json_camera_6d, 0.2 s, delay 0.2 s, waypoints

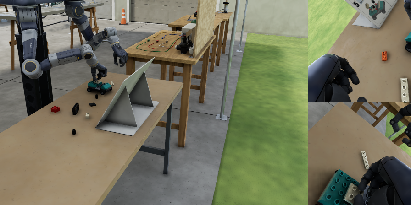R -348 -133 1811, -3 92 40, 41 -35 84, 1, tips 17 35 107, 18 59 108, 6 44 74, -10 41 66, -21 39 60. L -231 -238 1942, -3 92 40, -69 -31 65, 13, tips 17 -27 107, 17 -67 108, 6 -43 74, -10 -40 66, -21 -39 59. Base. Camera 684, 4 -92 -40
{"right": {"position": [-0.348, -0.133, 1.811], "rotation": [-0.913, -0.191, 0.360, 0.406, -0.353, 0.843], "gripper": 0.001, "thumb": [0.017, 0.035, 0.107], "index": [0.018, 0.059, 0.108], "middle": [0.006, 0.044, 0.074], "ring": [-0.010, 0.041, 0.066], "little": [-0.021, 0.039, 0.060]}, "left": {"position": [-0.231, -0.238, 1.942], "rotation": [-0.723, 0.255, -0.643, -0.691, -0.310, 0.654], "gripper": 0.013, "thumb": [0.017, -0.027, 0.107], "index": [0.017, -0.067, 0.108], "middle": [0.006, -0.043, 0.074], "ring": [-0.010, -0.040, 0.066], "little": [-0.021, -0.039, 0.059]}, "base": [0.000, 0.000, 0.000]}

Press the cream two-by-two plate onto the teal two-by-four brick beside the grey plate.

{"right": {"position": [-0.349, -0.130, 1.812], "rotation": [-0.913, -0.191, 0.360, 0.406, -0.352, 0.843], "gripper": 0.000, "thumb": [0.019, 0.044, 0.101], "index": [0.021, 0.047, 0.102], "middle": [0.006, 0.043, 0.071], "ring": [-0.010, 0.041, 0.063], "little": [-0.021, 0.039, 0.057]}, "left": {"position": [-0.231, -0.238, 1.941], "rotation": [-0.729, 0.253, -0.636, -0.684, -0.316, 0.658], "gripper": 0.013, "thumb": [0.017, -0.027, 0.107], "index": [0.017, -0.067, 0.108], "middle": [0.006, -0.044, 0.074], "ring": [-0.010, -0.040, 0.065], "little": [-0.021, -0.039, 0.060]}, "base": [0.000, 0.000, 0.000]}
